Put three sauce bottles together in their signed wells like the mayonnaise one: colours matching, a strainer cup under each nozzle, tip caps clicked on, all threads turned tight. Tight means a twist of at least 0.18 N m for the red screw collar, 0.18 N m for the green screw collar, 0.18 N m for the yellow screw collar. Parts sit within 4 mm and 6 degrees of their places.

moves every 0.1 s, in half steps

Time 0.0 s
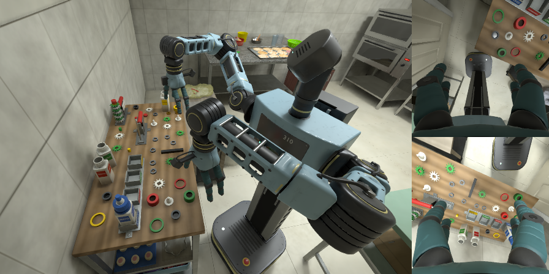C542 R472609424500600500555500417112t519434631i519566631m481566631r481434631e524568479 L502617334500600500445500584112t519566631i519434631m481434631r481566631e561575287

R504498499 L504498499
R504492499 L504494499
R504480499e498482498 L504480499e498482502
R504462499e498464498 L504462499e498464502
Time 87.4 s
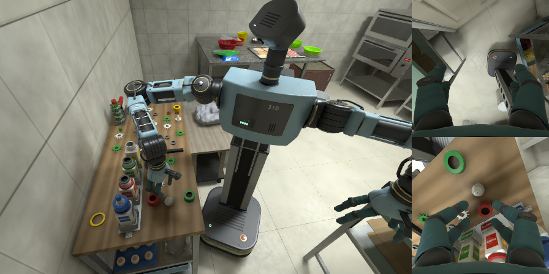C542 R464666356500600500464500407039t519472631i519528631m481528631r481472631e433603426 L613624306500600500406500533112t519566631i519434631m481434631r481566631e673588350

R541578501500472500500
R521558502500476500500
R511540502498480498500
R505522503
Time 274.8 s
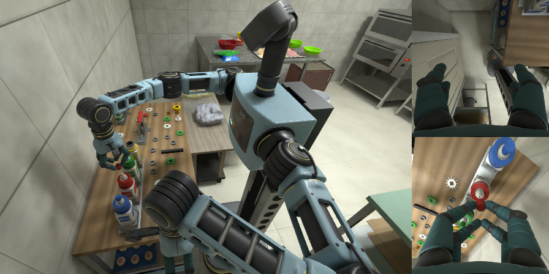C542 R424635362500600500424500435012t519487631i519515631m481508629r481495629e468589424 L489624288500600500482500598112t519566631i519434631m481434631r481566631e557588259

R507506503
R505510503
R503518504498500500500e498506500
R503524504e500506502
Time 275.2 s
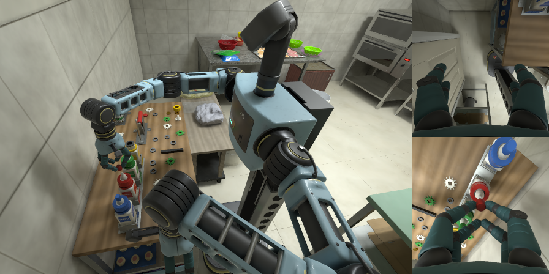C542 R424637362498600499424498435012t519487631i519515631m481508629r481495629e467590426 L489624289500600500482500598112t519566631i519434631m481434631r481566631e557588259

R503530504
R503532504
R503530504
R503530504
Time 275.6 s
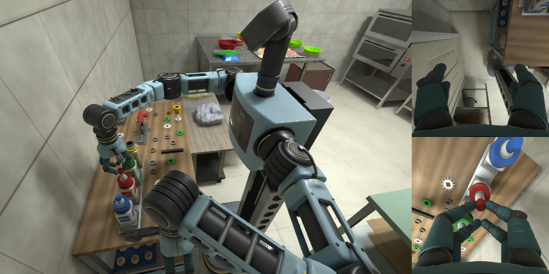C542 R424641362498600499424497435012t519487631i519515631m481508629r481495629e467591427 L489624288500600500482500598112t519566631i519434631m481434631r481566631e557588259

R503524504
R501518504
R501512504
hold
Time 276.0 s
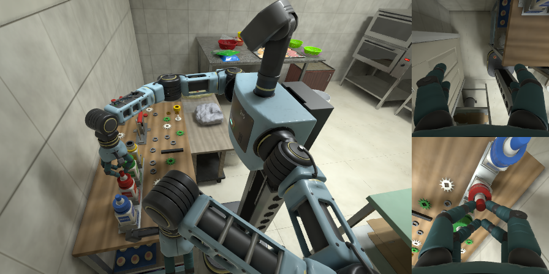C542 R424646362498600499424497435012t519487631i519515631m481508629r481495629e467593427 L489624288500600500482500598112t519566631i519434631m481434631r481566631e557588259

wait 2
Rt500503499i500494498m500498499r500501499
R502500502500502500500t500499500i500499500m500501500r500501500
Rt500498500i500502500m500502500r500498500
Rt500496500i500505500m500504500r500496500
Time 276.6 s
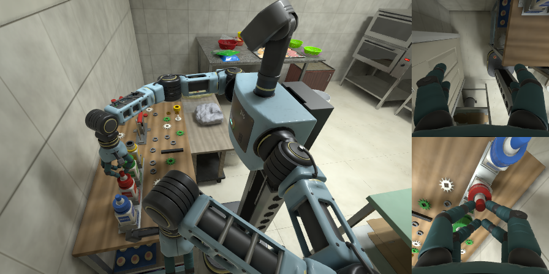C542 R424646362498600499424498435014t519485631i519516631m481509629r481494629e467593427 L489624288500600500482500598112t519566631i519434631m481434631r481566631e557588259

Rt500493500i500508500m500509501r500488501
R503498504t500493500m500510502r500487502
R503486504t500496500i500503500m500509502r500489502
R503474504500498500500r500493501
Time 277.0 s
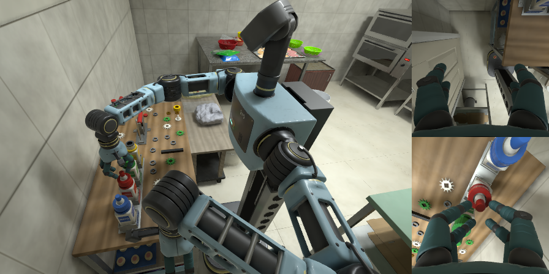C542 R424646362498600499424498435028t519478631i519522631m481518630r481482630e467593427 L489624288500600500482500598112t519566631i519434631m481434631r481566631e557588259

R498466498m500504501r500496501
R491466494
R481474487
R476484482r500499500
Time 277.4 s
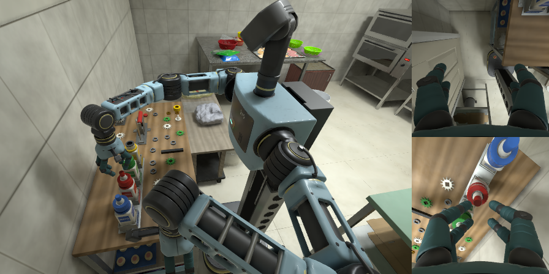C542 R423641361498600499424498435028t519478631i519522631m481521631r481479631e468591424 L489624289500600500482500598112t519566631i519434631m481434631r481566631e557588259

R479498486
R488506490
R495512497
R500516502
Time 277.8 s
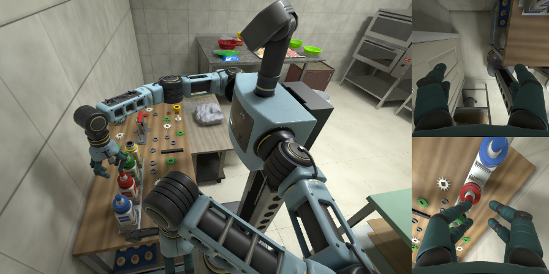C542 R420641358498600499424498435028t519478631i519522631m481522631r481478631e470590418 L489624288500600500482500598112t519566631i519434631m481434631r481566631e557588259

R501522504
R503528504
R500532502
R498532500t500497502
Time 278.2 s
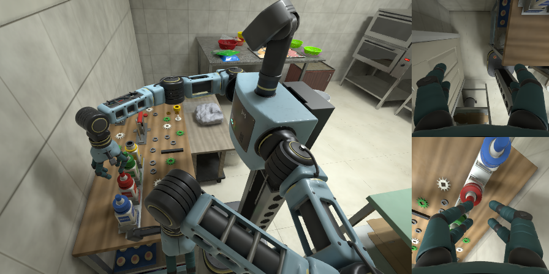C542 R420642358499600499425498434025t519481629i519522631m481522631r481478631e471591417 L490624289500600500482500598112t519566631i519434631m481434631r481566631e557588259

Rt500495503
R494528499t500494504
R494516499501500504500t500492505
R494504499t500491505
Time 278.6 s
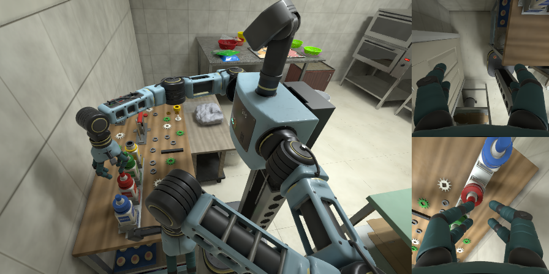C542 R421643359500600498425499434023t518483628i519522631m481522631r481478631e471592416 L490624289500600500482500598112t519566631i519434631m481434631r481566631e557588259

R494492499t500490505
R496484501t501491504
R501484504t501492503
R508484511
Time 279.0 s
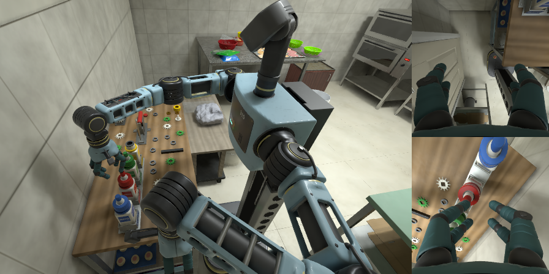C542 R419641358499600499425498434032t519474633i519522631m481522631r481478631e471591417 L488624288500600500482500598112t519566631i519434631m481434631r481566631e557588259

R519488517t500501499
R526496522t499505498e486496543
R524508522t499505498e485504541
R520518521t500504498e488508537
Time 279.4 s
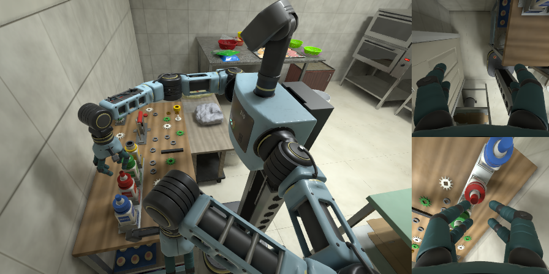C542 R422640360497600499425497434030t518476632i519522631m481522631r481478631e468590424 L489624289500600500482500598112t519566631i519434631m481434631r481566631e557588259

R515528516t500502499
R510534510
R505530505
R503524504
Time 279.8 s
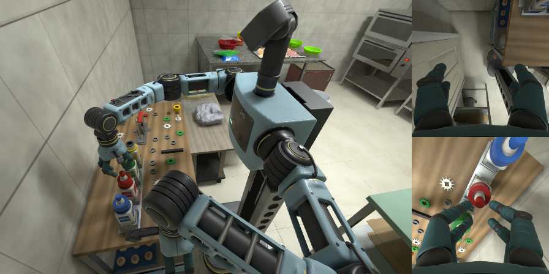C542 R424645362498600499425497434028t518478631i519522631m481522631r481478631e467593427 L489624288500600500482500598112t519566631i519434631m481434631r481566631e557588259

R503516504
hold
hold
hold
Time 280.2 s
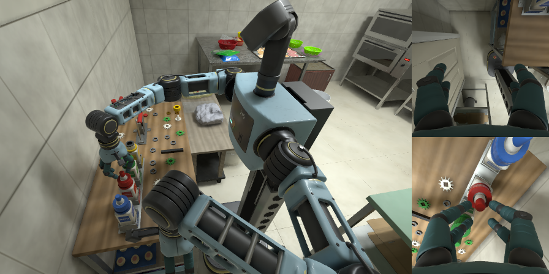C542 R424647362498600499425498434028t518478631i519522631m481522631r481478631e467594427 L489624288500600500482500598112t519566631i519434631m481434631r481566631e557588259

hold
Rt500511500i500489500m500489500r500511500
R502498502500502500500t500503499i500495499m500495499r500504499
Rt500504500i500496500m500496500r500503500
Rt500505500i500494500m500495500r500505500
